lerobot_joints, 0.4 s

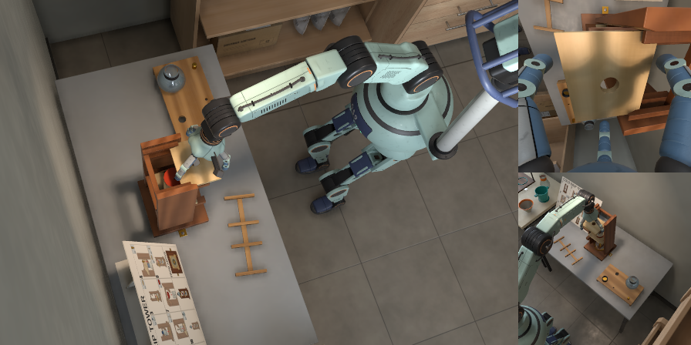R joints -7 39 55 -2 68 38, 660 76 356, 18 0 -98, 85 -50 15, 138, tips 0 -77 147, 67 38 146, -66 38 147. Torso joints 280. Base. Camera 904 598 1945, -23 -26 -94, -94 32 14
{"j1.pos": -7.1, "j2.pos": 39.1, "j3.pos": 54.8, "j4.pos": -2.3, "j5.pos": 68.3, "j6.pos": 37.8, "grip.pos": 97, "thumb_x.pos": 0.0, "thumb_y.pos": -77.2, "thumb_z.pos": 146.6, "index_x.pos": 66.7, "index_y.pos": 38.5, "index_z.pos": 146.4, "middle_x.pos": -66.3, "middle_y.pos": 38.2, "middle_z.pos": 146.9, "t1.pos": 279.5, "forward.pos": 0.0, "left.pos": 0.0, "turn_left.pos": 0.0}

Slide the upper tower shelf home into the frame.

{"j1.pos": -8.5, "j2.pos": 28.3, "j3.pos": 73.1, "j4.pos": -5.0, "j5.pos": 60.9, "j6.pos": 43.6, "grip.pos": 97, "thumb_x.pos": 0.0, "thumb_y.pos": -77.7, "thumb_z.pos": 146.7, "index_x.pos": 67.0, "index_y.pos": 38.5, "index_z.pos": 146.3, "middle_x.pos": -66.3, "middle_y.pos": 38.0, "middle_z.pos": 146.8, "t1.pos": 279.5, "forward.pos": 0.1, "left.pos": -0.1, "turn_left.pos": 0.0}
